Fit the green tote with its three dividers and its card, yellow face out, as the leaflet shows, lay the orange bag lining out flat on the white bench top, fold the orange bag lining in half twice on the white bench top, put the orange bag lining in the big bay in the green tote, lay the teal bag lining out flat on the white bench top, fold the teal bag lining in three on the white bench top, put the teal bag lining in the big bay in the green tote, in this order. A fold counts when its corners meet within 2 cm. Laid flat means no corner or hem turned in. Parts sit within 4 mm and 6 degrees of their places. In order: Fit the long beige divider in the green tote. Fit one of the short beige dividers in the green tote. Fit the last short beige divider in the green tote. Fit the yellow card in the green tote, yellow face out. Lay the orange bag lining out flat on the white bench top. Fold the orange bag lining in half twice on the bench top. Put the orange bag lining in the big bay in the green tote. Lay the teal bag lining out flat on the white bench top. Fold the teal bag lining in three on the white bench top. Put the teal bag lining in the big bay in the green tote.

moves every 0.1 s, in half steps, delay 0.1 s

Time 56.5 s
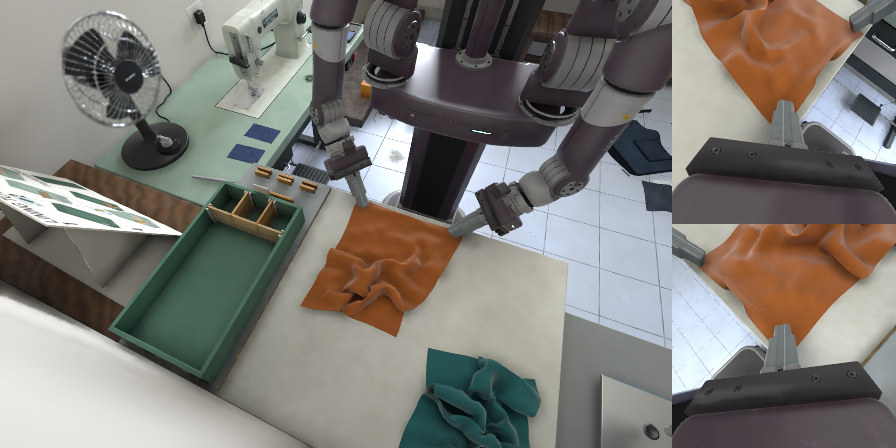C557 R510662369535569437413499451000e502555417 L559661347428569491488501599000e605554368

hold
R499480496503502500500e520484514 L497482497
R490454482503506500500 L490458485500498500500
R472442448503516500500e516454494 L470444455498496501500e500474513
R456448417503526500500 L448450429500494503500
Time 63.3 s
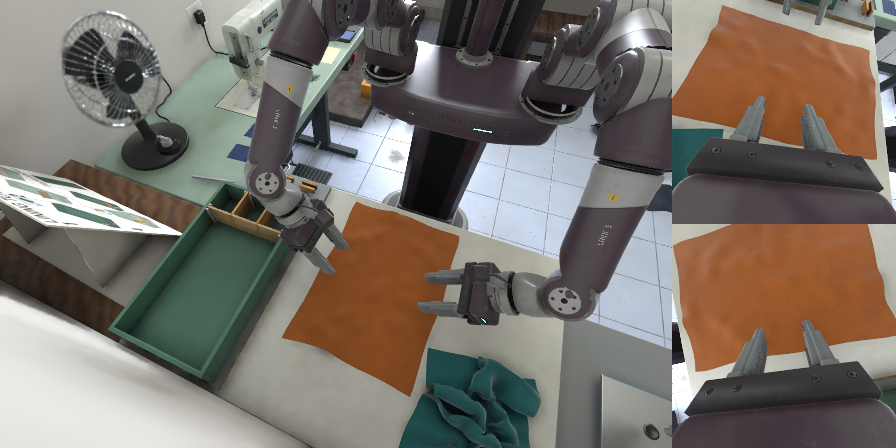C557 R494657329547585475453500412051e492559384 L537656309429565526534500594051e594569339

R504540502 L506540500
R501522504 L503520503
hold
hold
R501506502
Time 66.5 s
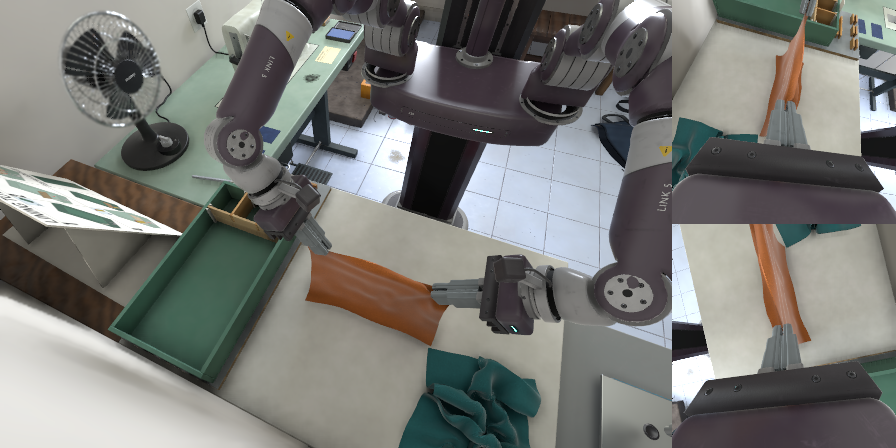C557 R488623320546585475453500412002e495547389 L534622298429565526534500594003e595554344

R520520551496502493500 L524518550499500498500
R527552566495502491500 L533552567
R529566572495502488500 L536568571500500497500
R531572574495502488500 L536574571
R529574572495502488500 L535574570499502496500
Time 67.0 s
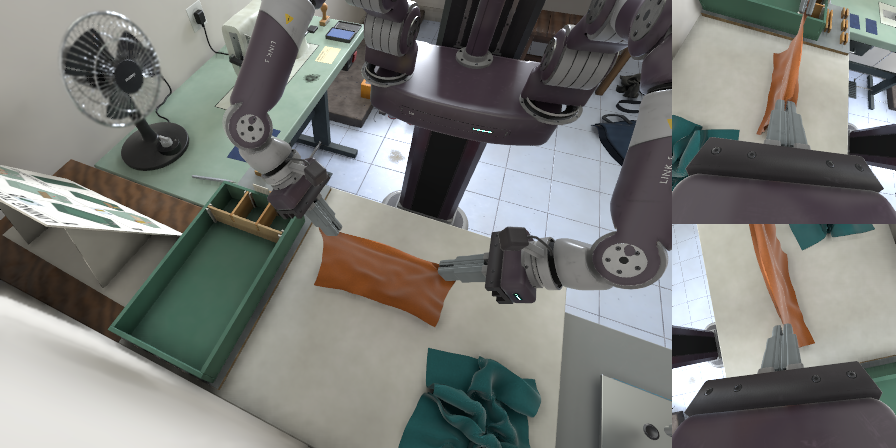C557 R495632333553580471452500412002e495543395 L540631312429566525533500594003e598550350

R528572571497502490500 L534572568
R525566567495502491500 L533568567
R526562565494504490500 L532564562499500496500
R525560560494504490500 L530560558
R522554554495502491500 L528554555
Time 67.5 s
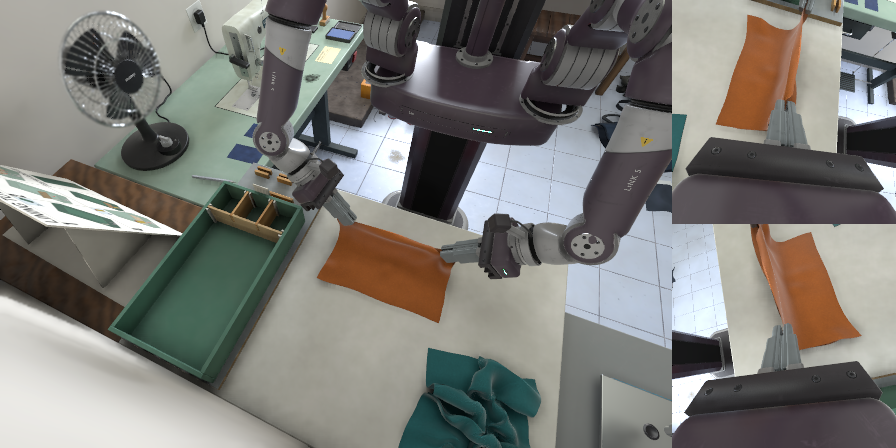C557 R503650350560572465450500414002e489549397 L548649329430568525534500594003e599553351

R518544550 L526546549
R515530542499500498519 L522532539500500497519
R514516535 L519516531
R514508535501500502527 L520506533500500497527
R520504543 L520504543
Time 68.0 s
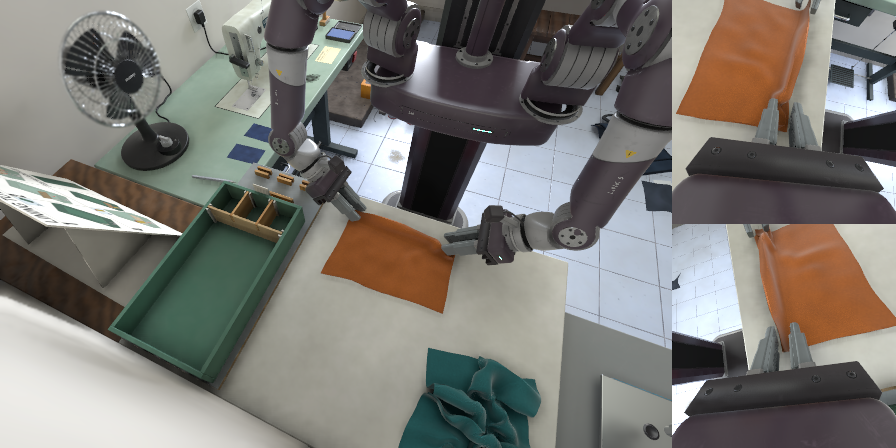C557 R507659361562569463449500414032e486553398 L553658339431568524533500594032e601555352

R519502539 L518502540499502498500
R511500522
hold
hold
L501500502
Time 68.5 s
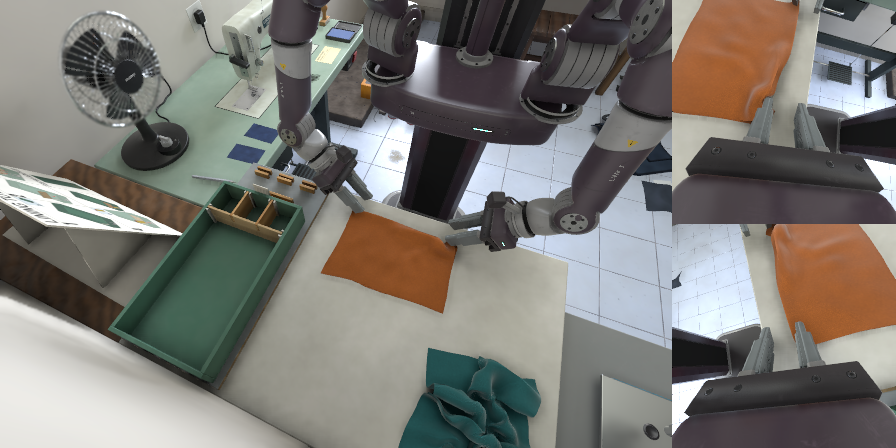C557 R510659367562570463449500414033e486552400 L556658345432569525534500594032e602554354

hold
R503488503 L504488505
R502470506 L502470506
R503454510 L503454510
R509446516 L507446515
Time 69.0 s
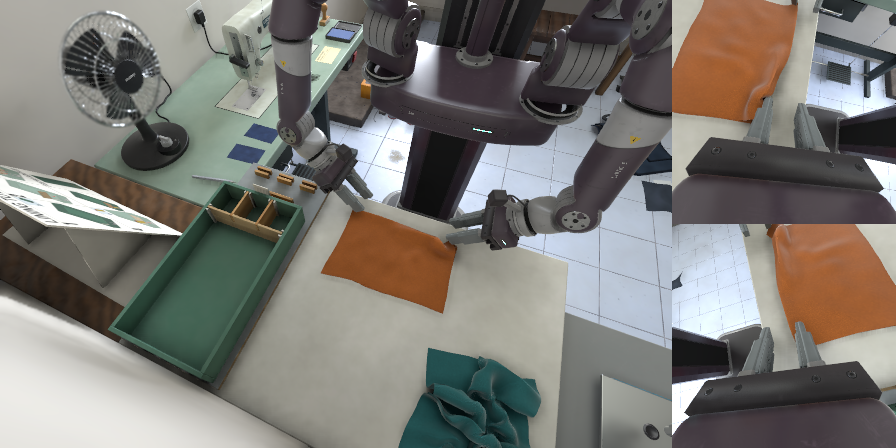C557 R510655367562570464449500414033e488547403 L556655346432569525534500594032e603549357

R509456516 L509456516500500500500
R505478509 L503478510
R501494502
hold
R501498502500500500500
